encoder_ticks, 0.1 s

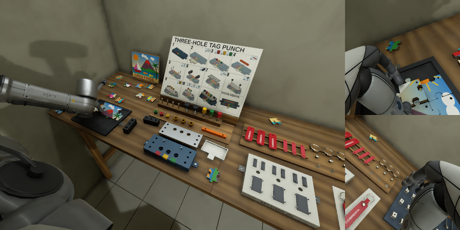R joints 49 116 -53 117 -79 42 -165, 479 -427 1049, 0 0 -100, 99 14 0, 104, tips 9 -10 133, 25 112 135, 7 113 135, -11 113 131. L joints 43 102 -81 114 41 -64 151, 491 683 867, 30 2 -95, 8 -100 0, 21, tips 15 -24 123, 18 -74 124, 7 -48 68, -11 -46 60. Torso joints 677. Base. Head 28 42. Camera 127 40 1383, 66 35 -67, 47 -88 0
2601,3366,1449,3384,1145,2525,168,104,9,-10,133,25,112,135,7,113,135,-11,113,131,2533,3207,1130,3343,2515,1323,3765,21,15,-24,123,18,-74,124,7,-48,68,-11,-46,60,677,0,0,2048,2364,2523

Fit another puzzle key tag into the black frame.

2601,3366,1449,3385,1145,2525,168,104,9,-10,133,25,112,135,7,113,135,-11,113,131,2532,3205,1129,3342,2514,1324,3767,6,15,-35,120,19,-63,120,7,-48,68,-11,-46,60,677,0,0,2048,2364,2523
